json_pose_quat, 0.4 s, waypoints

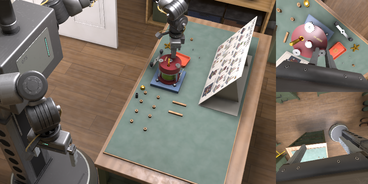R 440 -371 458, 0 0 -100, -99 -10 0, 110. L 550 505 160, 0 0 -100, -37 93 0, 22. Base. Camera 868 -813 1418, -23 61 -76, 93 37 2
{"right": {"position": [0.440, -0.371, 0.458], "rotation": [0.001, 0.743, -0.669, 0.001], "gripper": 0.110}, "left": {"position": [0.550, 0.505, 0.160], "rotation": [0.001, 0.188, -0.982, 0.001], "gripper": 0.022}, "base": [0.000, 0.000, 0.000]}

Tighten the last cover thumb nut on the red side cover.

{"left": {"position": [0.551, 0.505, 0.160], "rotation": [0.001, -0.301, -0.954, 0.000], "gripper": 0.013}}
